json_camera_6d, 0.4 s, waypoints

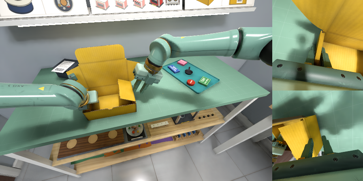R 10 -2 499, -40 69 60, 90 16 41, 27. L -225 50 526, -14 18 97, 98 -15 16, 16. Base. Head -11 46. Camera 436, 0 -70 -72
{"right": {"position": [0.010, -0.002, 0.499], "rotation": [-0.186, -0.705, 0.684, 0.899, 0.159, 0.408], "gripper": 0.027}, "left": {"position": [-0.225, 0.050, 0.526], "rotation": [-0.171, -0.973, 0.152, 0.976, -0.146, 0.164], "gripper": 0.016}, "base": [0.000, 0.000, 0.000], "head": [-0.199, 0.800]}

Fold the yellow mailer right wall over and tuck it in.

{"right": {"position": [-0.011, 0.014, 0.508], "rotation": [-0.193, -0.729, 0.657, 0.917, 0.104, 0.385], "gripper": 0.030}, "left": {"position": [-0.221, 0.051, 0.528], "rotation": [-0.173, -0.973, 0.149, 0.974, -0.147, 0.171], "gripper": 0.014}, "base": [0.000, 0.000, 0.000], "head": [-0.199, 0.800]}
